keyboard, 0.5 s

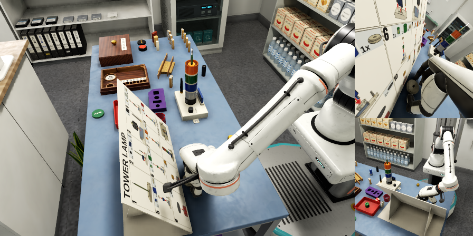R 30 701 402, -1 100 1, -21 -1 98, 35, tips 21 27 164, 21 106 165, 9 62 106, -14 57 94, -30 55 85. Base. Camera 710, -1 71 70, 100 2 0

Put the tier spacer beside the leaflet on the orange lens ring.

> x6 thumb 0 7 -3 index 1 -6 -2 middle 0 0 -2 ring -1 0 -2 little 0 0 -3
